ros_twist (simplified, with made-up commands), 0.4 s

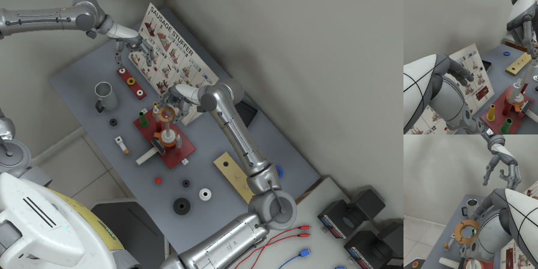R 510 82 319, -61 9 -79, 16 99 0, 31, tips 13 20 134, 17 85 135, 7 49 68, -11 46 60. L 576 296 297, -29 -41 -87, -81 58 0, 79, tips 11 -3 134, 26 -99 136, 7 -99 135, -11 -43 71. Base. Camera 236 -211 1340, 27 15 -95, 65 -76 7

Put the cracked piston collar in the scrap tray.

right_twist: {linear: {x: 0.118, y: -0.051, z: 0.001}, angular: {x: -0.03, y: -0.04, z: -0.29}}
right_gripper: {position: 0.015}
right_thumb: {thumb_x: 0.000, thumb_y: 0.000, thumb_z: 0.000}
right_index: {index_x: 0.000, index_y: 0.000, index_z: 0.000}
right_middle: {middle_x: 0.000, middle_y: 0.000, middle_z: 0.000}
right_ring: {ring_x: 0.000, ring_y: 0.000, ring_z: 0.000}
left_twist: {linear: {x: 0.000, y: 0.000, z: 0.000}, angular: {x: 0.00, y: 0.00, z: 0.00}}
left_gripper: {position: 0.079}
left_thumb: {thumb_x: 0.000, thumb_y: 0.000, thumb_z: 0.000}
left_index: {index_x: 0.000, index_y: 0.000, index_z: 0.000}
left_middle: {middle_x: 0.000, middle_y: 0.000, middle_z: 0.000}
left_ring: {ring_x: 0.000, ring_y: 0.000, ring_z: 0.000}
cmd_vel: {linear: {x: 0.000, y: 0.000}, angular: {z: 0.000}}
